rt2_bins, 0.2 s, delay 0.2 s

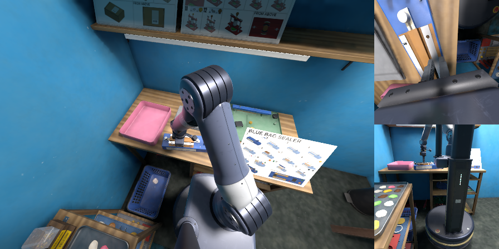R 337 293 882, 5 1 -100, -99 -16 -6, 15. Base. Head 14 56. Camera 10 172 1603, 54 13 -83, 24 -97 0

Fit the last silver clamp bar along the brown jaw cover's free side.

0 127 128 125 128 128 128 255 128 128 128 128 128
